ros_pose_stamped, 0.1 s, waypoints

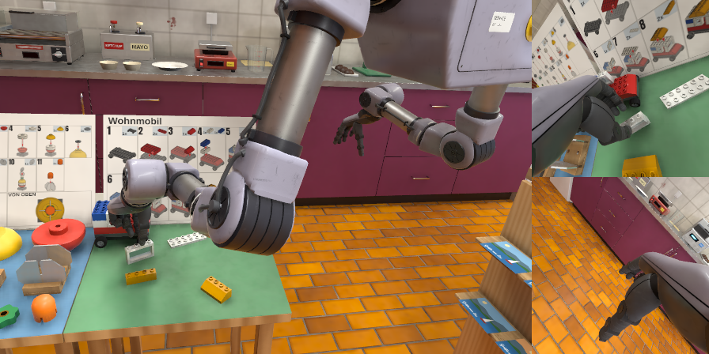R 491 -317 148, 0 0 -100, 100 0 0, 96, tips 15 -12 123, 26 105 124, 5 106 125, -16 106 122, -40 102 103. L 384 417 67, 0 0 -100, -100 -10 -1, 28, tips 15 -25 124, 22 -68 125, 5 -68 125, -11 -40 66, -27 -38 59. Base. Camera -393 584 597, 76 -49 -43, -52 -85 7
right_pose: {position: {x: 0.4908, y: -0.3170, z: 0.1482}, orientation: {x: 0.707, y: 0.707, z: 0.000, w: 0.000}}
right_gripper: {position: 0.0960}
right_thumb: {thumb_x: 0.0150, thumb_y: -0.0120, thumb_z: 0.1231}
right_index: {index_x: 0.0259, index_y: 0.1054, index_z: 0.1244}
right_middle: {middle_x: 0.0050, middle_y: 0.1063, middle_z: 0.1253}
right_ring: {ring_x: -0.0161, ring_y: 0.1062, ring_z: 0.1217}
right_little: {little_x: -0.0397, little_y: 0.1020, little_z: 0.1032}
left_pose: {position: {x: 0.3845, y: 0.4173, z: 0.0673}, orientation: {x: -0.740, y: 0.672, z: -0.001, w: 0.002}}
left_gripper: {position: 0.0281}
left_thumb: {thumb_x: 0.0153, thumb_y: -0.0252, thumb_z: 0.1241}
left_index: {index_x: 0.0224, index_y: -0.0684, index_z: 0.1253}
left_middle: {middle_x: 0.0050, middle_y: -0.0682, middle_z: 0.1253}
left_ring: {ring_x: -0.0113, ring_y: -0.0400, ring_z: 0.0661}
left_little: {little_x: -0.0270, little_y: -0.0376, little_z: 0.0593}
base: {forward: 0.0000, left: 0.0000, turn_left: 0.000}

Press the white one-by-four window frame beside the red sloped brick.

right_pose: {position: {x: 0.4903, y: -0.3180, z: 0.1488}, orientation: {x: 0.707, y: 0.707, z: 0.000, w: 0.000}}
left_pose: {position: {x: 0.3864, y: 0.4177, z: 0.0677}, orientation: {x: -0.740, y: 0.672, z: -0.001, w: 0.003}}
left_gripper: {position: 0.0282}
left_thumb: {thumb_x: 0.0144, thumb_y: -0.0244, thumb_z: 0.1242}
left_index: {index_x: 0.0227, index_y: -0.0687, index_z: 0.1253}
left_middle: {middle_x: 0.0050, middle_y: -0.0677, middle_z: 0.1253}
left_ring: {ring_x: -0.0114, ring_y: -0.0400, ring_z: 0.0655}
left_little: {little_x: -0.0272, little_y: -0.0376, little_z: 0.0590}
